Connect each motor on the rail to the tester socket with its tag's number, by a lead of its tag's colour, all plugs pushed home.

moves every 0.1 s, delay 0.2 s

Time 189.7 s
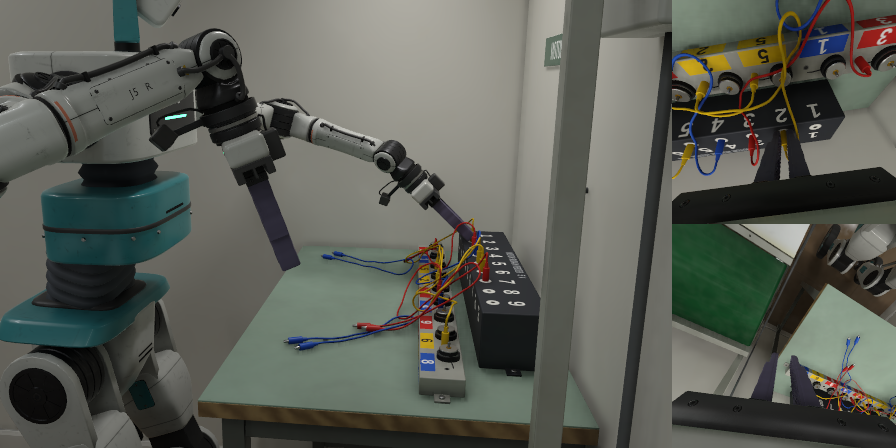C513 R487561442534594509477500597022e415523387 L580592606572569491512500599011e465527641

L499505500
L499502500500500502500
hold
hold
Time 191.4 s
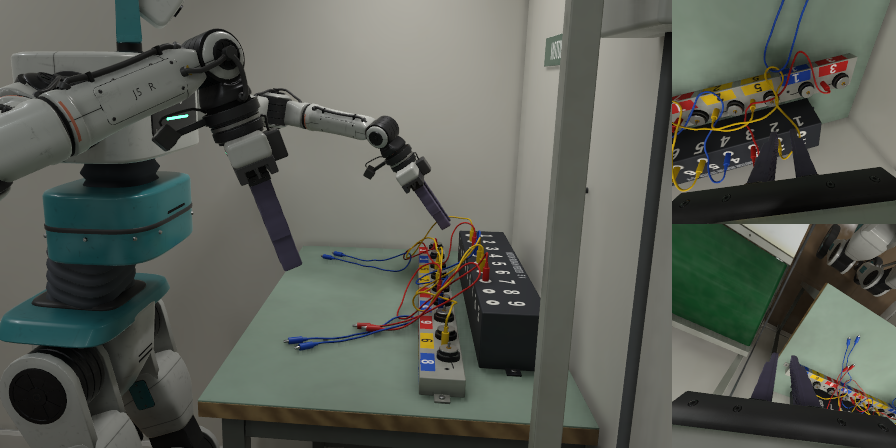C513 R488561442533594508477500597022e415523387 L562587615551586505518483597022e460519645

L456509531516506527500
L459510529514506527500
L460513528513506527500
L460515529512507528500
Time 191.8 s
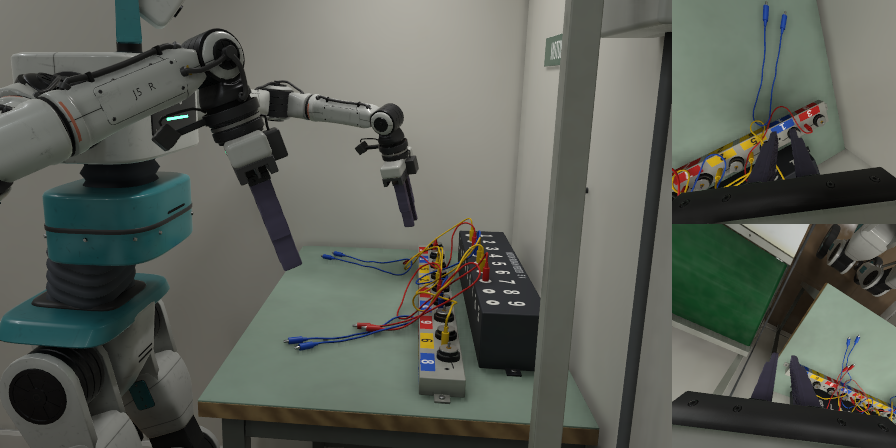C513 R488561442533594508477500597022e415523387 L542590628516596524537472589022e463517643

L461517529510507528500
L463518528509506527500e516505485
L467519525507505526500
L471518522505504523500
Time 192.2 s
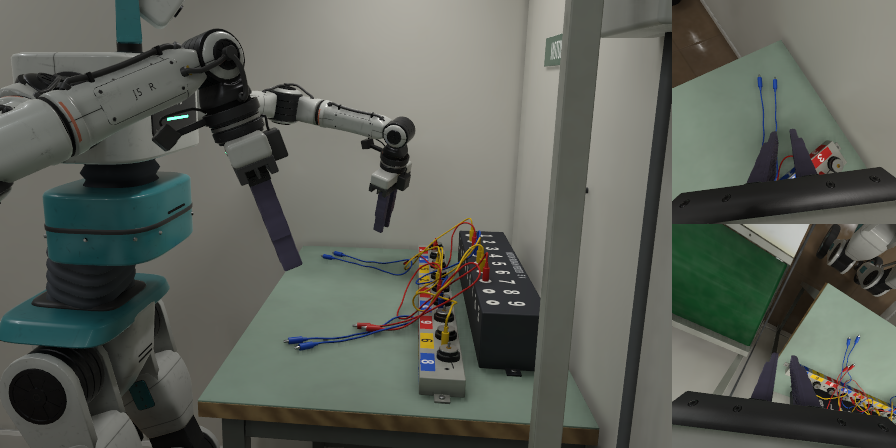C513 R488561442533594508477500597022e415523387 L527596639484592537554477581022e467518640

L476518519504503519500
L481517515503502516500
L486515511502502513500
L491513508502502510500
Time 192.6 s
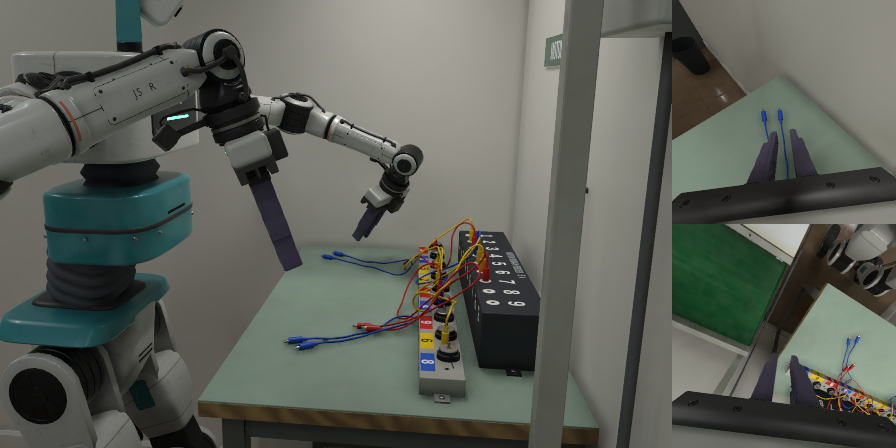C513 R488561442533594508477500597022e415523387 L514605649455578545565493576022e475525631

L495509505502501507500
L498506502501501504500
hold
L500501500500500500500
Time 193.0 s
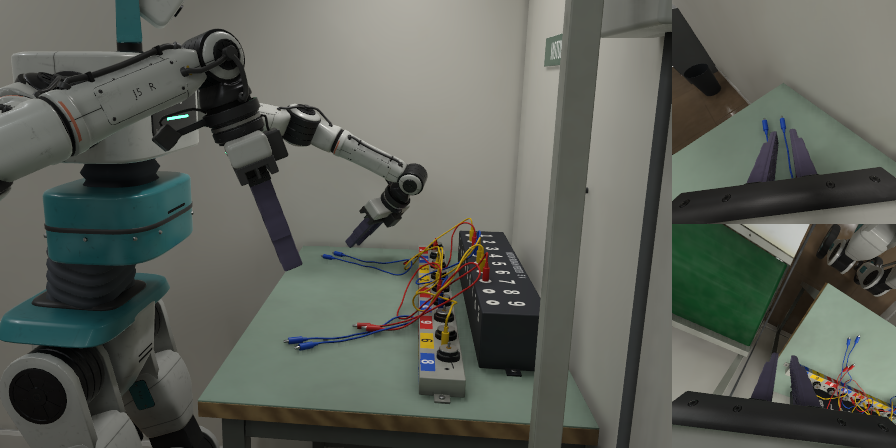C513 R488561442533594508477500597022e415523387 L511609652447571547567500575022e478530625

hold
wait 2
L497500503
L494501506500499500500
L489505509
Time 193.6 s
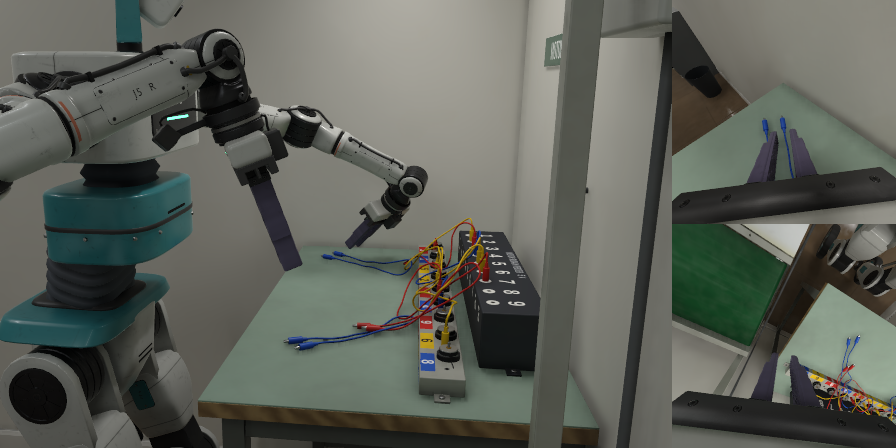C513 R488561442533594508477500597022e415523387 L511610652447571547567500575022e478530624

L486508511500498500500
L485510513
L487512511500498500500
L490513508
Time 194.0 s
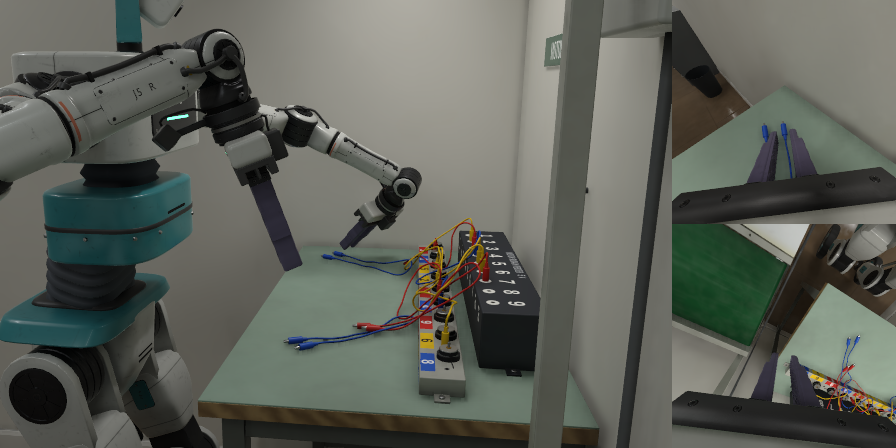C513 R488561442533594508477500597022e415523387 L506611656446571546565500576022e475530629

L494511505500499500500
L497508503500499500500
L499506501
hold
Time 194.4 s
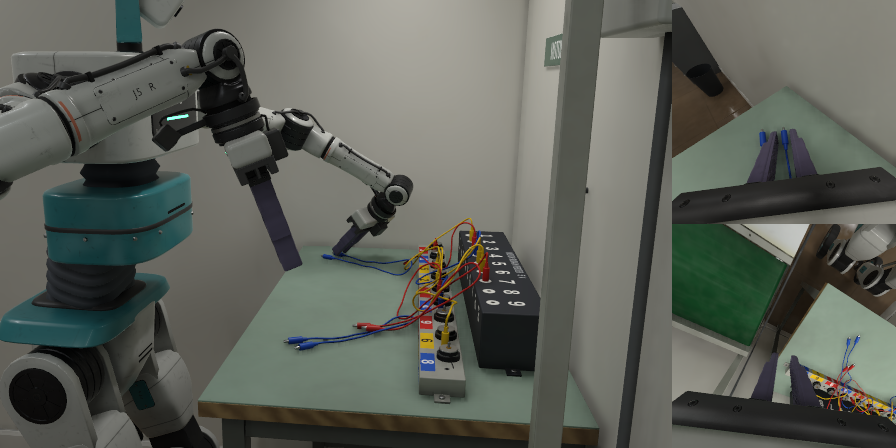C513 R488561442533594508477500597022e415523387 L502617659445570545564500577022e473533631

hold
hold
L500501500500500500478
hold
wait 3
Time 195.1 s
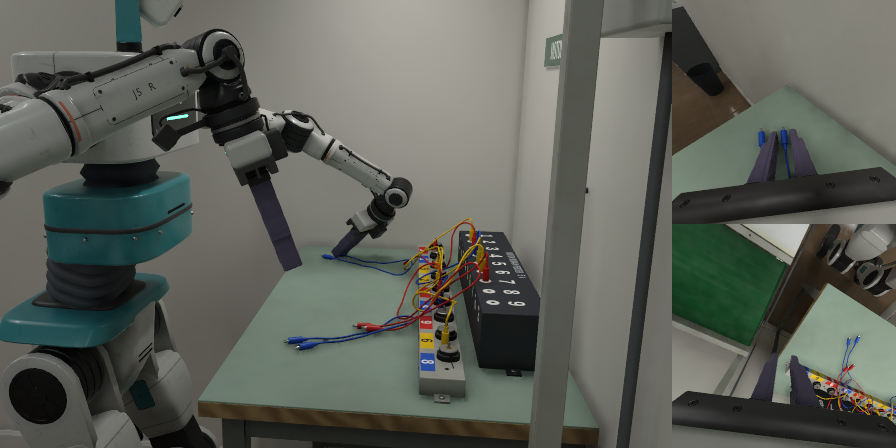C513 R488561442533594508477500597022e415523387 L502618660445570545563500578022e473534630

hold
L501498500500500499500
L502492499499500497500
L506485496499499492500
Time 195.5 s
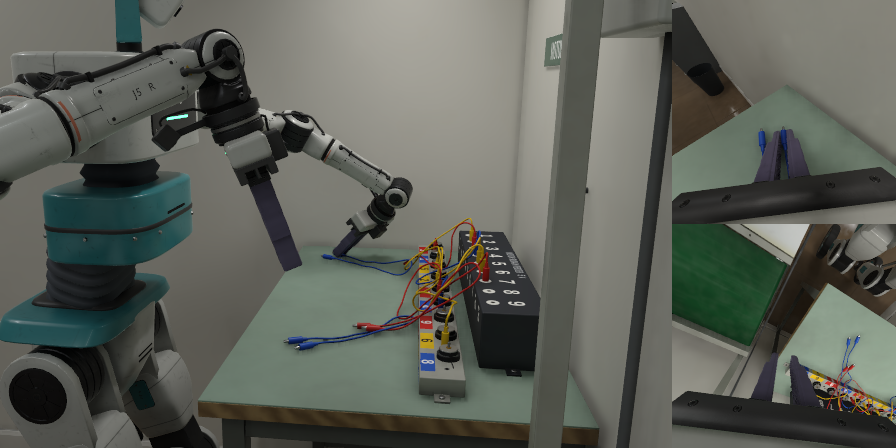C513 R488561442533594508477500597022e415523387 L502618659445570545563500578010e473534630

L512480491498498485500e485476524
L520478485497497479500e479474526
L527478479495496475500e477479524
L532480477494495474500e479485519
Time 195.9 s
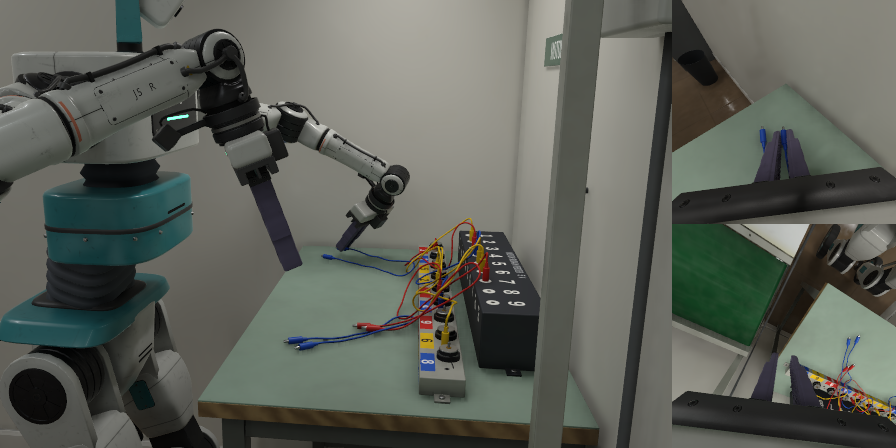C513 R488561442533594508477500597022e415523387 L506611657458580543561490579010e466524640

L534483476493494474500e480488516
L536486475492494473500
L536489474491494473500
L537491475489494474500
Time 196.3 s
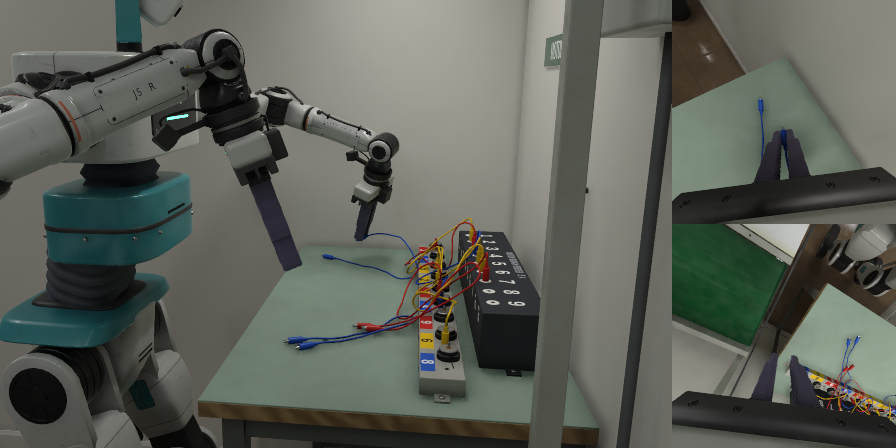C513 R488561442533594508477500597022e415524387 L520603646490594533547475585010e457518648

L538493475488495475500
L538495475487495475500
L538497476486495476500
L536500478486495477500
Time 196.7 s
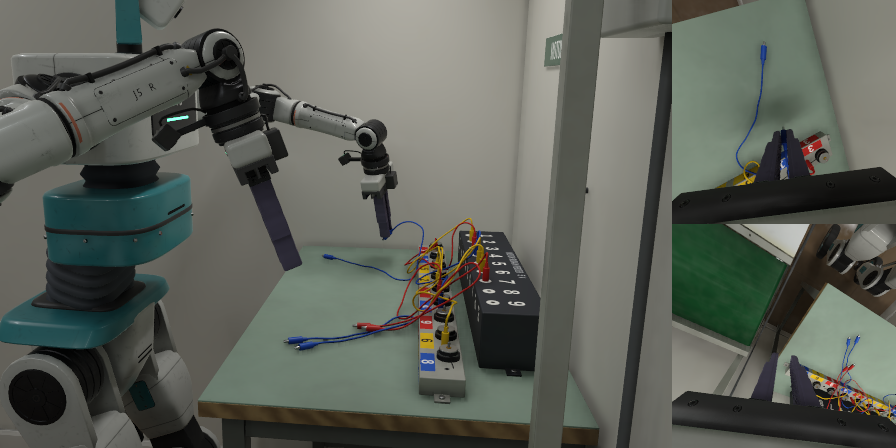C513 R488561442533594508477500597022e415524387 L537599635526595518529475592010e451519651

L533503480487496479500
L530505484488497482500
L526507487489498486500
L520509491490498489500
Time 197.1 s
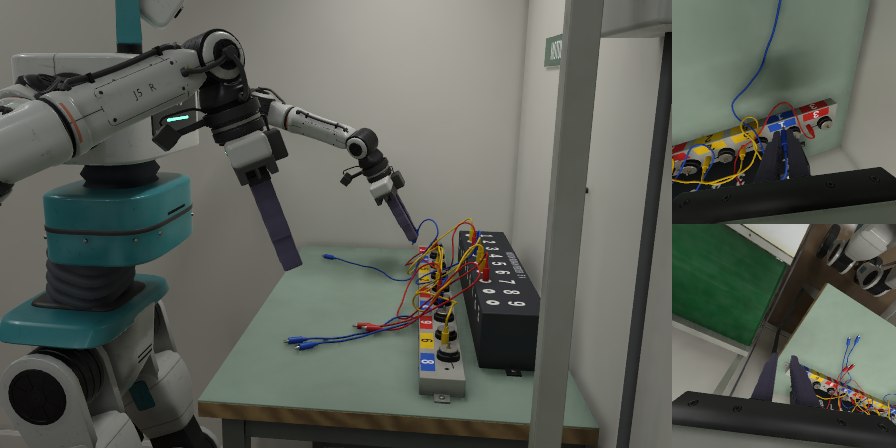C513 R488561442533594508477500597022e415524387 L552599626555583502515487598010e449522652

L514509494492499491500
L510508497495499493500
L506506498497499496500
L503504499498500498500
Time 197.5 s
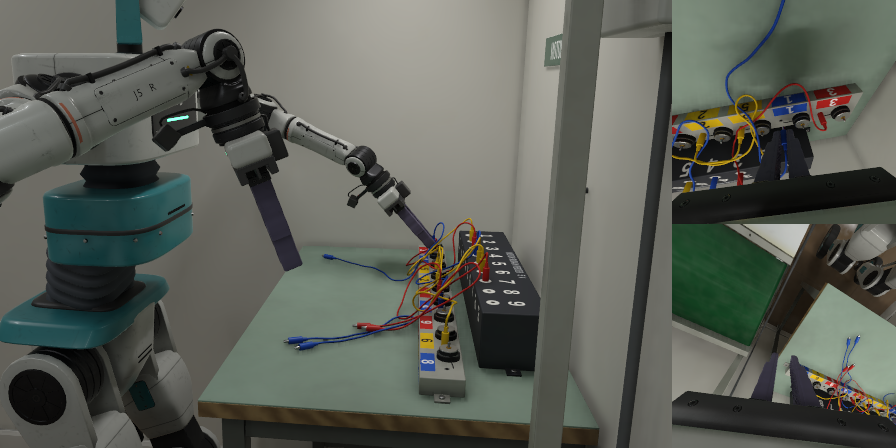C513 R488561442533594508477500597022e415524387 L561602622568573493512498599010e450525651

hold
hold
hold
hold
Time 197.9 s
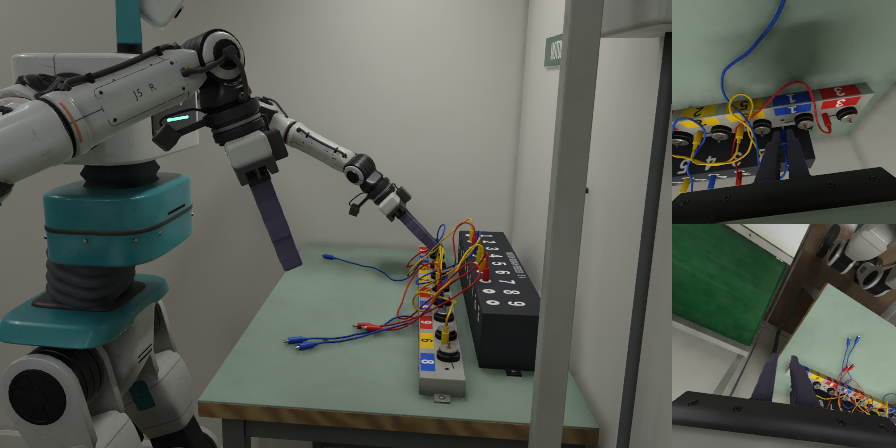C513 R488561442533594508477500597022e415524387 L562604622570571492512500599010e450526651

L500503500
L500506500
L499508500e504499498
L499508501
